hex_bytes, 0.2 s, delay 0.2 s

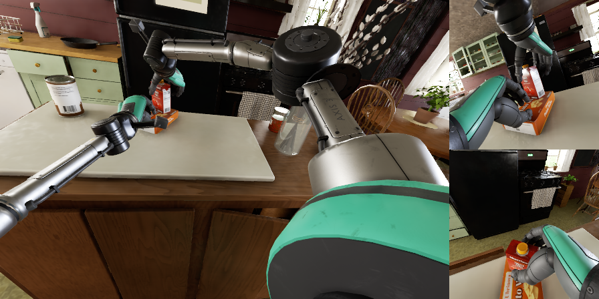R -190 228 648, -46 83 32, 54 -2 84, 59, tips 15 10 125, 21 84 126, 4 84 125, -12 83 122, -28 86 109. L -192 285 548, 15 66 74, 29 69 -67, 13, tips 15 -33 124, 21 -61 125, 4 -61 125, -12 -62 122, -27 -64 109. Camera 354, 9 57 82, 99 -16 0

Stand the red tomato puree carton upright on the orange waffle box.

7FA7FD77A8008008005F3800800800800800800800800800800800800800800800800800800800800800AD3800800800800800800800800800800800800800800800
